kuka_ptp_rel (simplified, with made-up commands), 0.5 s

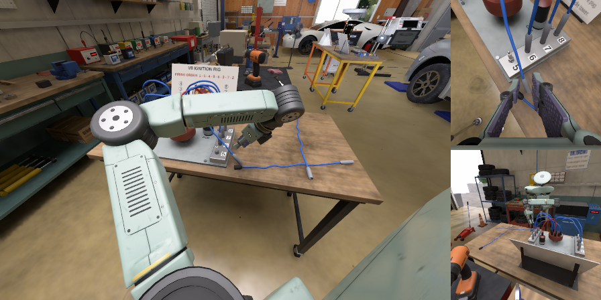R joints -7 111 79 115 96 108 -121, 603 -309 983, 54 13 -83, 28 -96 3, 23. Torso joints 613. Base. Head -29 41. Camera 229 -40 1351, 66 -36 -66, -48 -88 0

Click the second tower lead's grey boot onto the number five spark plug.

PTP_REL {A1 9.87, A2 2.24, A3 8.48, A4 -9.47, A5 -7.63, A6 2.46, A7 -16.01}
GRIP(22.5)
